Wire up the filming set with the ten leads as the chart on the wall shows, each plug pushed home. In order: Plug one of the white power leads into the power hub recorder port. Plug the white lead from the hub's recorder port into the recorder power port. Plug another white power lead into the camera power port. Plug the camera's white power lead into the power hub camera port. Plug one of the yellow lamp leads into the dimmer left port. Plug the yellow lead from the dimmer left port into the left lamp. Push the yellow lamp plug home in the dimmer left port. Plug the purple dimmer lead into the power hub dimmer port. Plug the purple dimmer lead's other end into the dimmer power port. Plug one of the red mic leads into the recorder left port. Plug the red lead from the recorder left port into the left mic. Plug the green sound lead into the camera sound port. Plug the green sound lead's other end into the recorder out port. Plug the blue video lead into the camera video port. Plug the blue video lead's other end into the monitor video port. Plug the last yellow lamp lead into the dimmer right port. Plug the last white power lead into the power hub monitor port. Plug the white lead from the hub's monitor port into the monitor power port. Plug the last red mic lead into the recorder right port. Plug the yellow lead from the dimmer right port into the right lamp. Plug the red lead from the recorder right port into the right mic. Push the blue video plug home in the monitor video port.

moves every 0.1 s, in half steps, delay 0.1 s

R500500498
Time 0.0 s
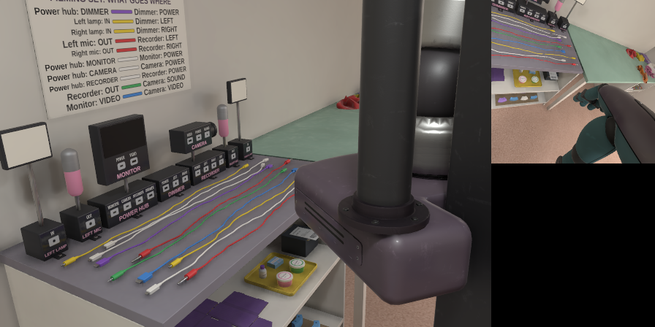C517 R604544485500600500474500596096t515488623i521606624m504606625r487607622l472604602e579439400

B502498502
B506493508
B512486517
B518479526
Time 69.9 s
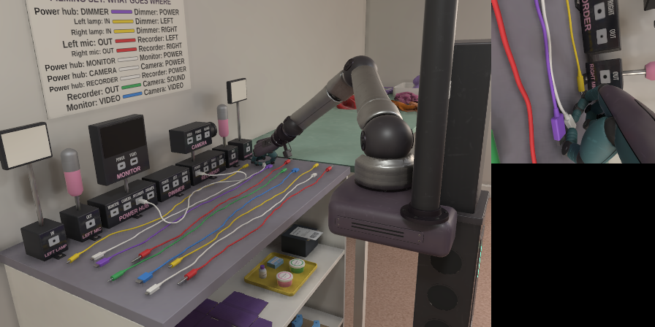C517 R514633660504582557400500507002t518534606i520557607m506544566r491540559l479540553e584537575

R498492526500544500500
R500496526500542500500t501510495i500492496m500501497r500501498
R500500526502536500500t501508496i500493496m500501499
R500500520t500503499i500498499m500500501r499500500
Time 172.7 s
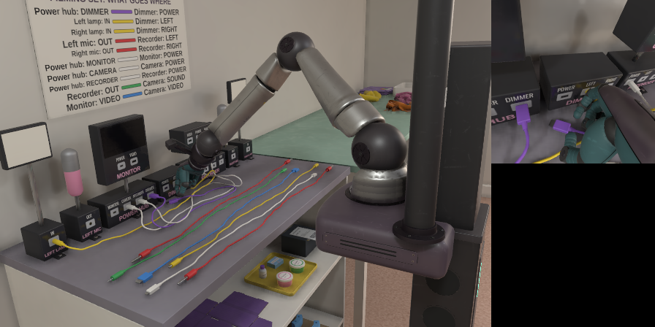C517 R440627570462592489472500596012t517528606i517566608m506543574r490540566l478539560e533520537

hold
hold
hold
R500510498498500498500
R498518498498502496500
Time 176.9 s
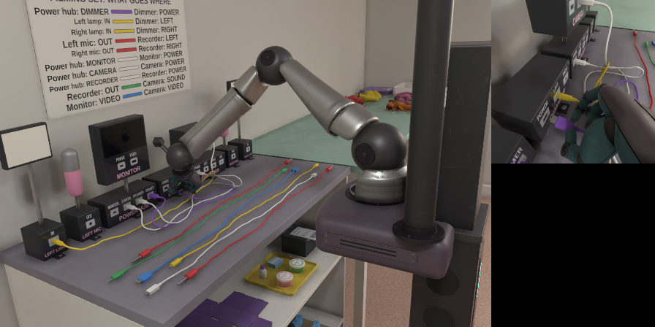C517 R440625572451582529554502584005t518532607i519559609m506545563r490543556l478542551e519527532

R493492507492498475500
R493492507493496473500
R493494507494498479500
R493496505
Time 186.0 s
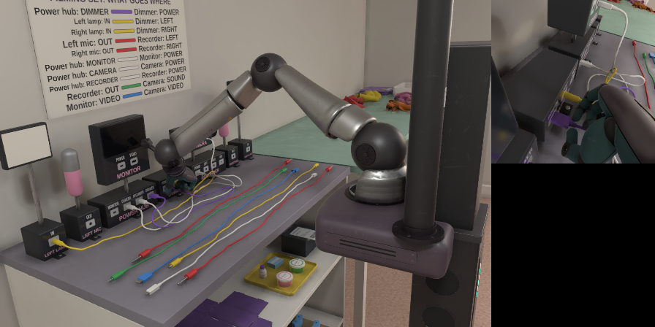C517 R438626573464590525553498585010t517529607i518565608m506544571r490540563l479539558e516531532

Rm500500502
Ri500499500r500500502
R504494498r500500502
R506488497
R517474492i500499500
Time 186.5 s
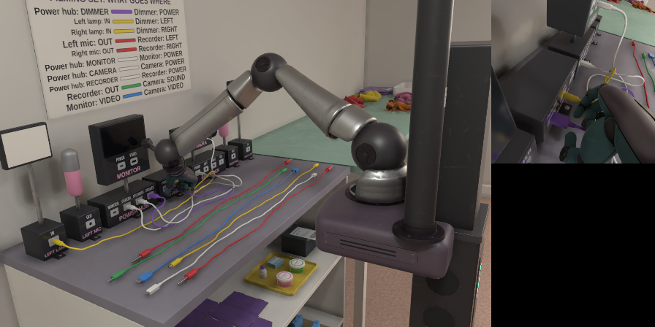C517 R438625573464590525553498585012t517528606i517567608m506544574r490540566l479539560e516530532

R532458485
R551432475502498498500
R569410466506494497500
R582392460513484493500t500503499i500497499m500500499r500500499l500500499
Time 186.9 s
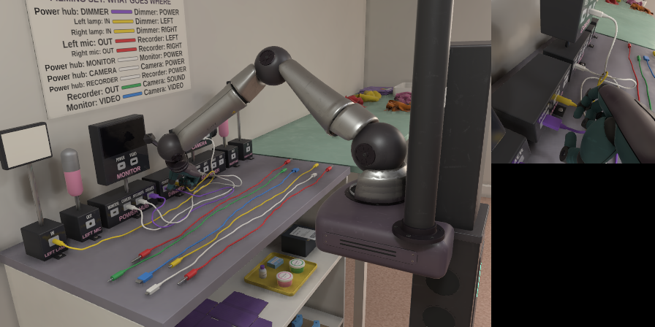C517 R443619571465590525553497585012t517528606i517566608m506544574r490540566l479539560e522521530

R590386458519474488500t500501500i500499500m501500500r500499500l501500500
R596384467524468482500t501504499i501496498m500500499r500500499l500500499e595392447
R602388482528466479500t500499501i500500501m500500501r500500501l500500501
R610400510528466477500i500501501
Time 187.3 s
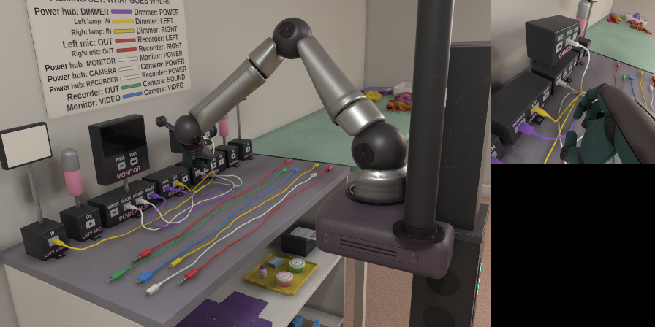C517 R456601565466590529540485590008t518530605i518563607m506543573r490540565l479539559e536504522

R615416541528466477500
R611442575529468475500
R605464600527468472500l500500499
R595484618525470468500
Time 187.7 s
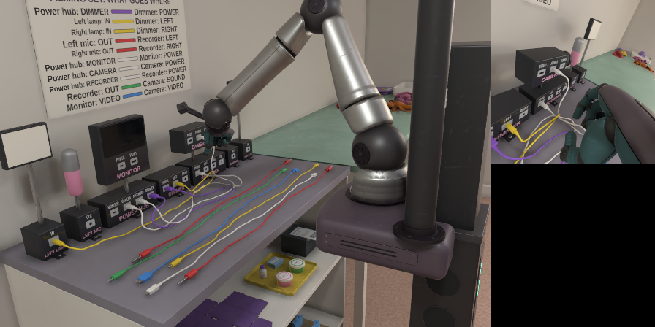C517 R473589571472588538521467592011t517529606i518565608m506543574r490540566l478539560e550494514

R591494625523470468500e547496513
R588500629521470466500e542504524
R588502631522470464500
R588504631518472462500
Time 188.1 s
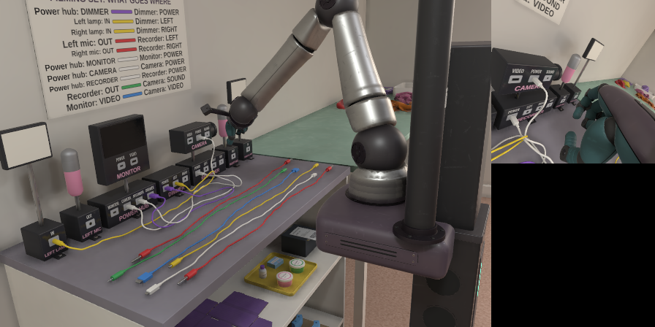C517 R487588591481588544499455589011t517529606i518565608m506543574r490540566l478539559e557493517

R588510631516472459500
R586514629514472457500
R586516627512472457500e529526549
R587522623508472455500e529530551
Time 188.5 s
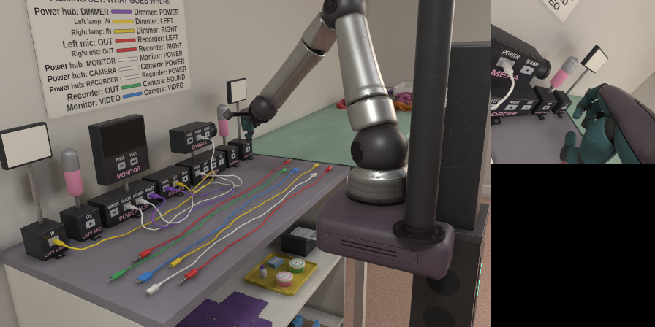C517 R501589611493587550475450583011t517529606i518565608m506543574r490540566l478539559e561496522

R585524619506472454500
R584528614504472454500
R582530610502472454500
R580534606500472454500
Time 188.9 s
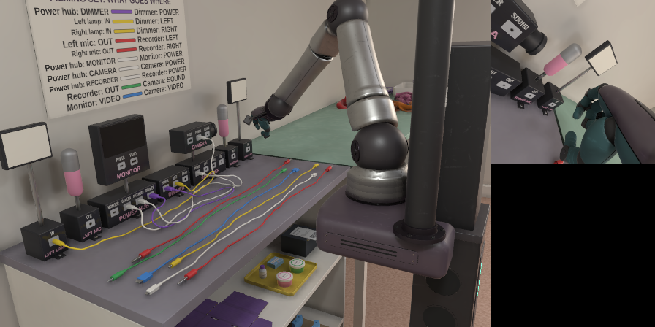C517 R515593630507585552451458576011t517529606i518565608m506543574r490540566l478539559e565501530

R579536604498470454500
R575544598496470453500
R569554593496470455500
R562570582494470455500
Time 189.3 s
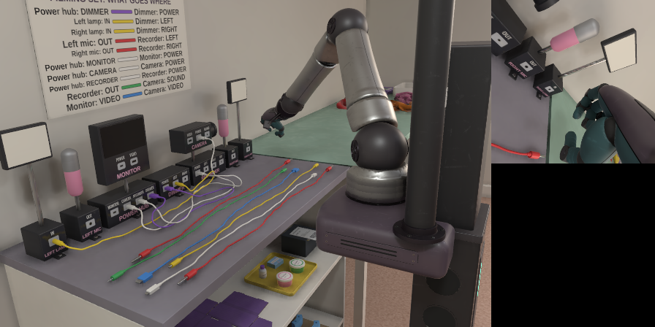C517 R527599646520583553431474567011t517529606i518565608m506543574r490540566l478539559e567510539

R553586571494470457500
R541602554494474461500
R529614537495478467500
R518606520
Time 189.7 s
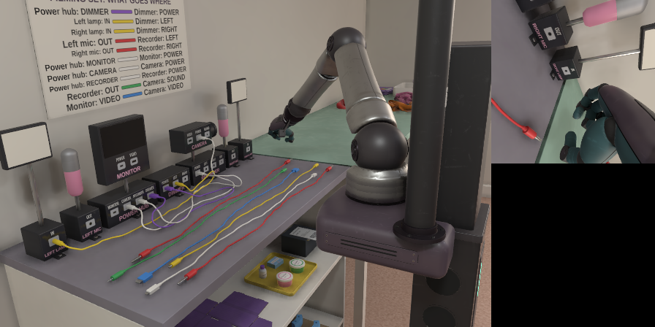C517 R536613657530579553417494556011t517529606i518565608m506543574r490540566l478539559e568522549

R509590507499492490500
R504556500
hold
hold
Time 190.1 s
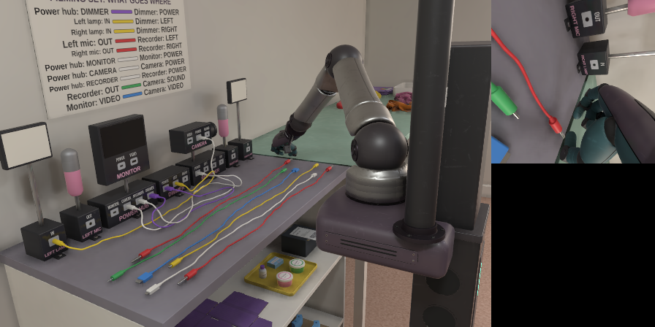C517 R538627659533578554415500552011t517529606i518565608m506543574r490540566l478539559e569530554

hold
R500500498
hold
R500502498
R500512498
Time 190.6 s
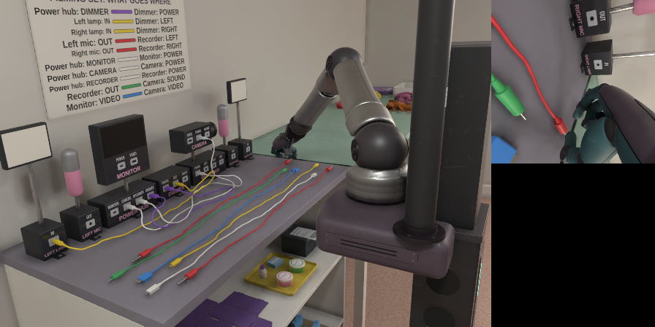C517 R538627659533578554415500552011t517529606i518565608m506543574r490540566l478539559e569531554

R500524496
R500532496
R500530496t500505500i500495500
R500522498
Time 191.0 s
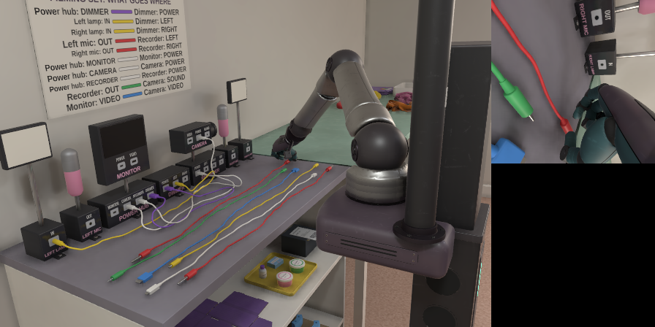C517 R537631659533578554415500552010t517529606i518565608m506543574r490540566l478539559e569533555

R500516498i500495500
Rt500502500i501495500
Ri501495500
Rt501499499i501498499r500500499
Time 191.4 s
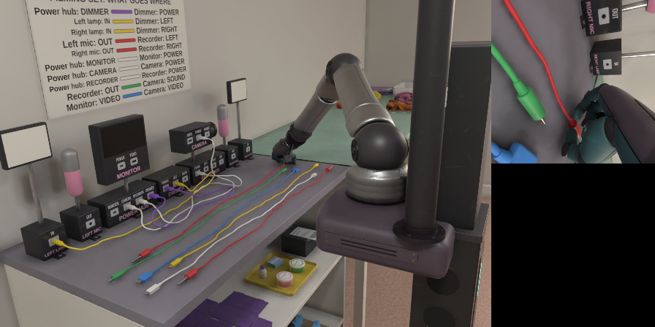C517 R537633659532577554415499552003t517533607i518559608m506543574r490540566l478539559e569535556

Rt501505496i501494496m500500497r500500497l501500498
Rt502511493i502490493
Rt501512494i502489494m500500497r500500497l501501497
R500500496t501513494i502487494m500500497r500500497
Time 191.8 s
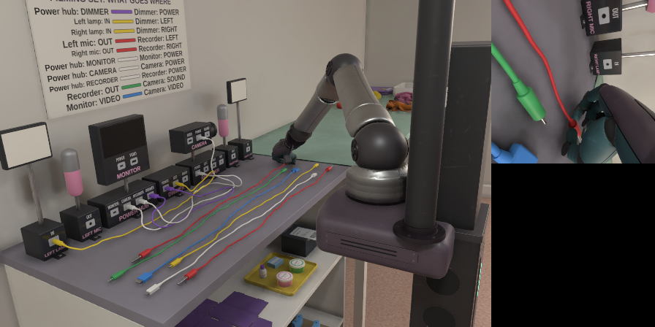C517 R537633660532577554415499552002t518534605i519559607m506543572r490540564l479539557e569535556

R500484496m500500497r500500497l500500498
R500462496i502487493m500500497r500500497l500500498
R500428496498490498500t501511494i502488493m500500497r500500497l500500498
R497396494498480498500t501507497i501492496m500500497l500501498
